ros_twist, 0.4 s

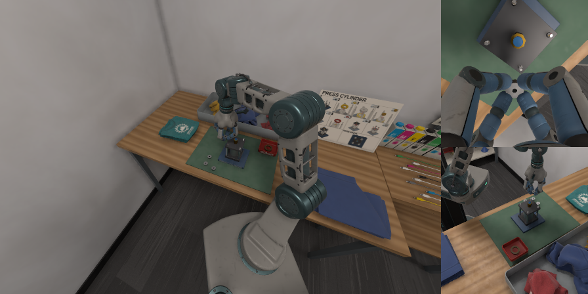R 533 30 195, 0 0 -100, -77 63 0, 18, tips 0 -18 157, 18 0 157, 0 18 157, -18 0 157. Base. Camera 16 149 733, 64 -12 -76, -18 -98 0

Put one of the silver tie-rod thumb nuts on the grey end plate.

twist: {linear: {x: -0.020, y: -0.020, z: -0.002}, angular: {x: 0.01, y: -0.01, z: 0.46}}
gripper: {position: 0.003}
thumb: {thumb_x: 0.000, thumb_y: 0.000, thumb_z: 0.000}
index: {index_x: 0.000, index_y: 0.000, index_z: 0.000}
middle: {middle_x: 0.000, middle_y: 0.000, middle_z: 0.000}
ring: {ring_x: 0.000, ring_y: 0.000, ring_z: 0.000}
cmd_vel: {linear: {x: 0.000, y: 0.000}, angular: {z: 0.000}}
